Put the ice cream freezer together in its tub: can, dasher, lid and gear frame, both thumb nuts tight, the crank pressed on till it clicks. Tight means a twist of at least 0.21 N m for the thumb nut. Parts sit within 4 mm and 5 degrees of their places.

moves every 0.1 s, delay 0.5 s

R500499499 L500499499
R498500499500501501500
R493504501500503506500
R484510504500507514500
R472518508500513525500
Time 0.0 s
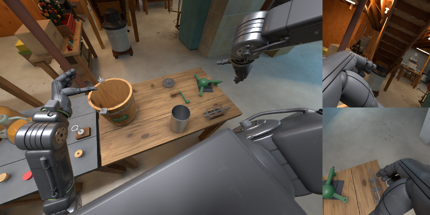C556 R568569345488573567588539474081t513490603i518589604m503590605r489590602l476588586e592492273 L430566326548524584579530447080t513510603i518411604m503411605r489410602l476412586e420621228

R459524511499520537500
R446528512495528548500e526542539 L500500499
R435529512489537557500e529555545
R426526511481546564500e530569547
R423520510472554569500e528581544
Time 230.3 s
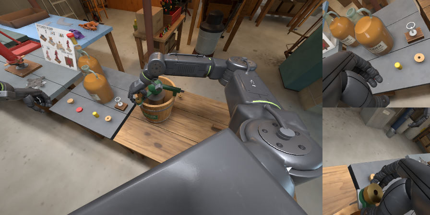C556 R472607336500600500402500481034t513516605i520563606m505562606r492534555l482532550e568565333 L376596317503597477500477403022t513479605i518444606m504443606r489443603l477441592e375538230

Rt500505500
Rt500500499i500498500m500499500
Rt501514495i499491498m500491497r500500499l500501499
Rt503528487i499483496m500484494r500500497l500501498
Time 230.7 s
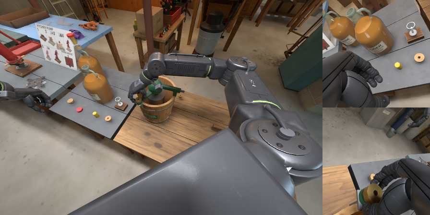C556 R472607336500600500402500481028t513522605i520564606m505563606r492534555l482532550e568565333 L376596317503597477500477403022t513479605i518444606m504443606r489443603l477441592e375539230

Rt505537480i498478493m499480491l501500498
Ri498479494m499481493l501500498
Rt505535481r500500498l501500498
Rr500500498
Rr500500498l500500498
hold
Rr500500498l500500498
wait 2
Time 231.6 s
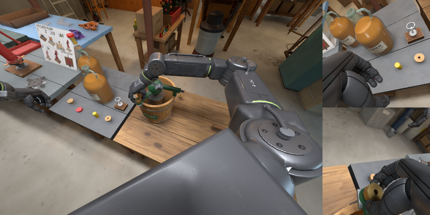C556 R472607336500600500402500481023t512526604i520562605m504560605r492534551l483533546e568565333 L376596317503597477500477403022t513479605i518444606m504443606r489443603l477441592e375538230

R500499499501505500500r500501499l500501499
R500499499501510500500
R501499499500514500500e502495500
R501499499500515501500
R500499500500516501500r500501499l500501500
R500499500500516500500
R500499500500517500500t510535481m500481492
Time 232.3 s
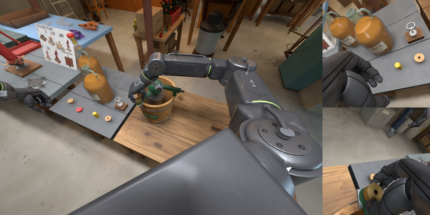C556 R472607336500600500401500483022t512526604i521562605m504560605r492534549l482534543e569565333 L376596317503597477500477403022t513479605i518444606m504443606r489443603l477441592e375538230

R500499501500516500500
R501499501500513500500t512536480r499501499
R501499501500510500500
R501500500500498500500t514536480
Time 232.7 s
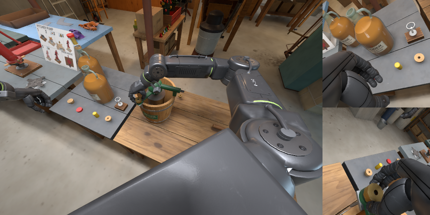C556 R472607336500600500400500499022t509526604i521561605m505561605r492535548l482535543e570564333 L376596317503597477500477403022t513479605i518444606m504443606r489443603l477441592e375539230

R501500500500495500500
Rt516536480i495481494
hold
hold
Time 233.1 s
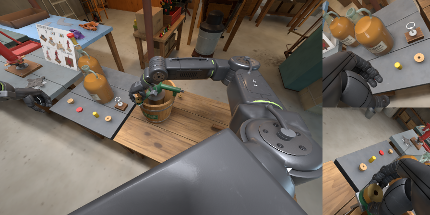C556 R472607335500600500401500514022t507526603i522559605m506561605r491536547l482535543e570564333 L376596317503597477500477403022t513479605i518444606m504443606r489443603l477441592e375539230

Rt511524491i497488497m499488496
Rt502504499i500498499m500498499
Rt500499500i501501500m500501500
Rt500499500i500501500m500501500
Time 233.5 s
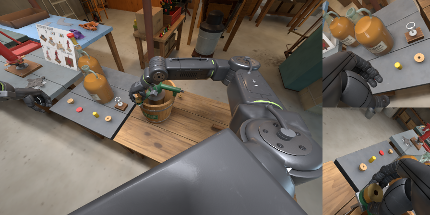C556 R472607335500600500401500511022t508526604i521560605m506561605r491536547l482535543e570564333 L376596317503597477500477403022t513479605i518444606m504443606r489443603l477441592e375539230

Rt500499500i500502500m500502500
Rt500498500i500502500m500502500
Rt502490500i499507500m500507500r500499502l500500501
Rt504489500m500505500r500499503l501498503
Rt504492500i499503500m500502500r501497504l501498504
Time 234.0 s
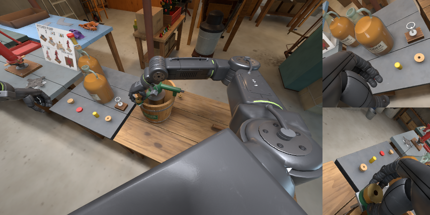C556 R472607335500600500401500511027t507523604i522562605m506563605r491536547l482535543e570564333 L376596317503597477500477403022t513479605i518444606m504443606r489443603l477441592e375539230

Rt503497500i499499500m500498500r500499505l500499502
Ri499497500m500497500l500500501
Rr500501503l500500501
Rr500500502
Rl500500501
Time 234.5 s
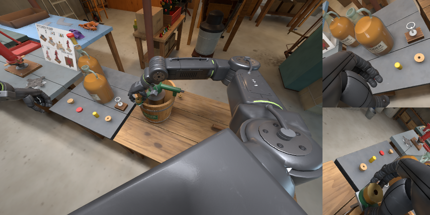C556 R472607335500600500401500511042t510514604i521569605m506569605r491535549l482534545e570564333 L376596317503597477500477403022t513479605i518444606m504443606r489443603l477441592e375539230

Rr500500501l500500501
Rl500500501
R500499499l501500501
R500493499l501500501
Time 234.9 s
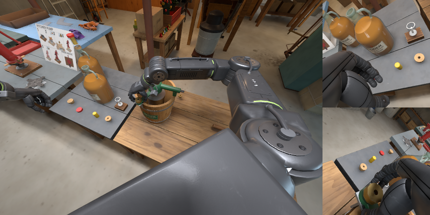C556 R472607335500600500401500511041t512513604i520566605m506566605r492534555l482533548e570564333 L376596317503597477500477403022t513479605i518444606m504443606r489443603l477441592e375539230

R501485499
R501476499l500500501
R501468499
R501463499
R501459499
R501463499
R501470499
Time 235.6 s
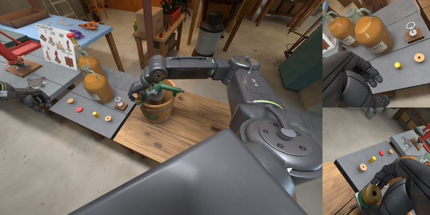C556 R472604335500600500401500511041t512513604i520566605m506566605r492534555l482533549e570563333 L376596317503597477500477403022t513479605i518444606m504443606r489443603l477441592e375539230

R501481499
hold
hold
hold
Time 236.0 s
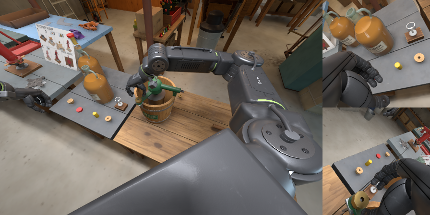C556 R472593335500600500401500511041t512513604i520566605m506566605r492534555l482533550e570558334 L376596317503597477500477403022t513479605i518444606m504443606r489443603l477441592e375539230

hold
hold
Rt501496501i499505501m499493497
Rt501488501i497514501m499479485
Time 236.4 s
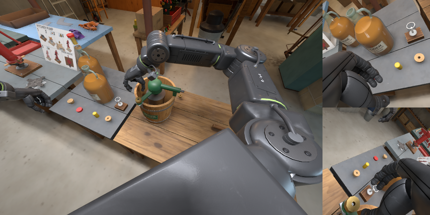C556 R472587335500600500401500511041t512513604i520566605m506566605r492534555l482533550e569556334 L376596317503597477500477403022t513479605i518444606m504443606r489443603l477441592e375539230

Rt500481500i495519499m499473469
Rt500482498i495517497m500480465
Ri496510498m501492475
Rm501499489
Rm500500496
Rt500499500m500500498
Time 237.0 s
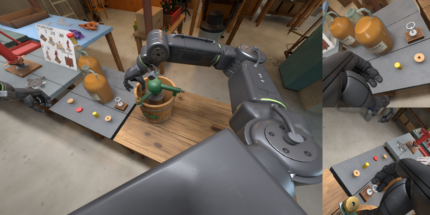C556 R472587335500600500401500511046t513505605i518576607m505550595r492534555l482533550e569556334 L376596317503597477500477403022t513479605i518444606m504443606r489443603l477441592e375539230

hold
hold
hold
hold
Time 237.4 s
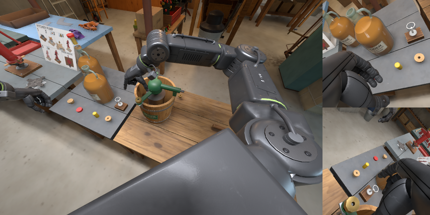C556 R472587335500600500401500511060t513490603i513588604m505537564r492534555l482533550e569556334 L376596317503597477500477403022t513479605i518444606m504443606r489443603l477441592e375539230

R502499501t500502501i499499500
R506500507t500510501i499494501
R513501516500501500500t500516501i499489501
R523503529500503500500t500511501i500490500
R532504540500504500500t500506499e526498490
R539505549500504500500t500499499i500504499
R542505553500504500500t501508500i501492500m500500499r500500499
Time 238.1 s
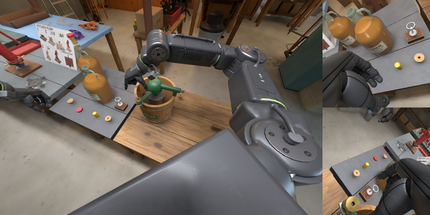C556 R472587336500600500401500511055t512492604i513583606m505537563r492534555l482533550e569556334 L376596317503597477500477403022t513479605i518444606m504443606r489443603l477441592e375539230

R543505556501505500500t500500499i500499500m500500499r500499500
R544506556501505500500t500502500i500498500m500499500
R544506556501505500500t501514499i501487499m500500499r500500499l500500499
R544506556501505500500t500501500i500500499m500500501r500501500l501500500
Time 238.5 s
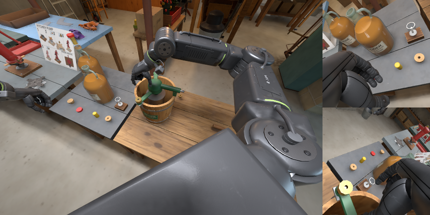C556 R481588347500600499401500514039t512504605i512575606m505537563r492534555l482533550e576556332 L376595317503597477500477403022t513479605i518444606m504443606r489443603l477441592e375538230

R544507556500505500500t500497500
R544509556500506500500i499508500m500500501r500500501l500500501
R544514554501508499500e498501501
R544520550501510499500
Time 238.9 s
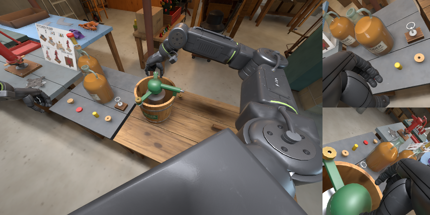C556 R494590365499600499402499519030t513510605i513569606m505536562r492533555l482533550e583557328 L376595317503597477500477403022t513479605i518444606m504443606r489443603l477441592e375538230

R543529545501513499500
R542537540501516499500
R539547532501519499500
R535555524501521499500
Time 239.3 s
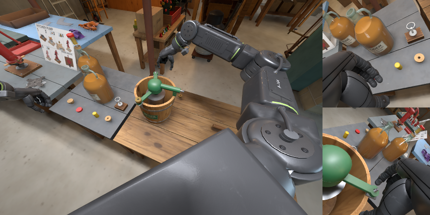C556 R508593383499600499403499525035t513507605i512572605m505536563r492534555l482533550e584558327 L376595317503597477500477403022t513479605i518444606m504443606r489443603l477441592e375538230

R530561514501522500500
R526565506501523500500
R522567498501524500500e508516491
R518569493501525499500
